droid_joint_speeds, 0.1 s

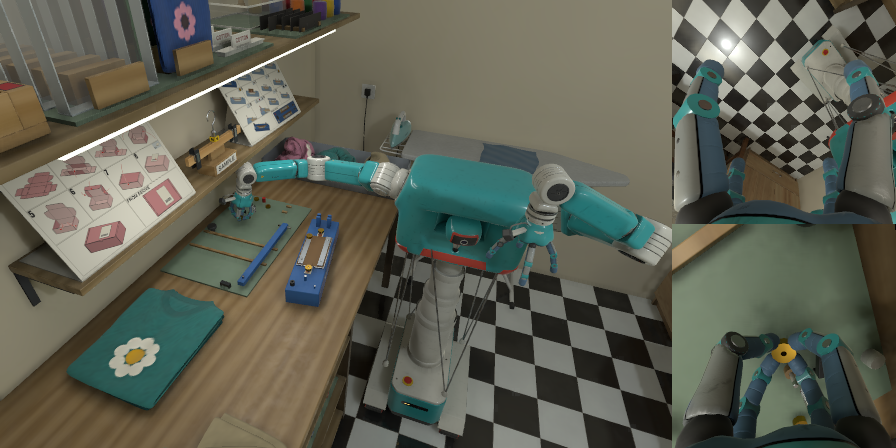R joints -39 68 52 73 -115 88 -58, 103 -837 861, -1 -23 -97, -97 -23 7, 16, tips 0 -15 122, 14 0 122, 0 14 123, -15 0 122. L joints 106 47 -53 94 -66 115 -11, 398 131 1165, 1 0 -100, 0 -100 0, 126, tips 0 73 123, 73 0 123, 0 -73 123, -73 0 123. Torso joints 385. Base. Camera 1229 -87 1773, -78 -24 -58, -32 95 4

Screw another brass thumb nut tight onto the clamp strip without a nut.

[-0.32, -0.19, 0.17, 0.80, -0.46, -0.15, 0.53, 0.99, 0.000, 0.000, 0.000, 0.000, 0.000, 0.000, 0.000, 0.000, 0.000, 0.000, 0.000, 0.000, 0.00, -0.01, 0.00, -0.01, 0.00, 0.00, 0.00, 0.00, 0.000, 0.000, 0.000, 0.000, 0.000, 0.000, 0.000, 0.000, 0.000, 0.000, 0.000, 0.000, 0.000, 0.000, 0.000, 0.00]
